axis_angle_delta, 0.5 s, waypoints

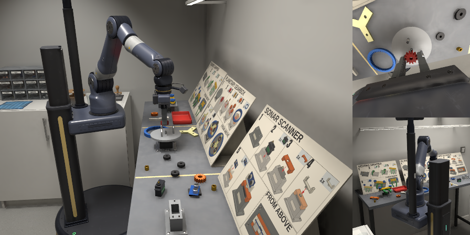R 260 -493 122, 0 1 -100, -28 -96 -1, 33. Base. Camera -73 -1557 529, 32 89 -33, 94 -35 -1

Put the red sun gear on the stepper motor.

position: 0.1 0.2 -0.1; gripper: 2.5
